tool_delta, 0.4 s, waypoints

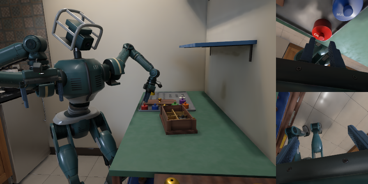R -362 173 691, 0 100 0, -80 0 -61, 110. L 38 365 1348, -36 93 -10, 26 0 -97, 31. Base. Camera 443, -1 22 98, 100 5 0

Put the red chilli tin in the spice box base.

R500500500 L505498526500500500500
